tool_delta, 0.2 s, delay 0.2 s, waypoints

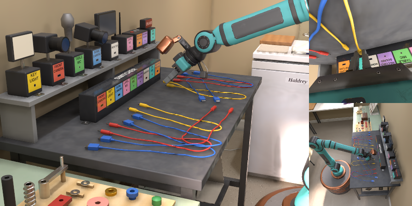R 57 420 1530, -63 72 29, -42 0 -91, 10. Camera 463, 0 32 95, 100 -1 0

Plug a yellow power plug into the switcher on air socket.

R464465517496499496490
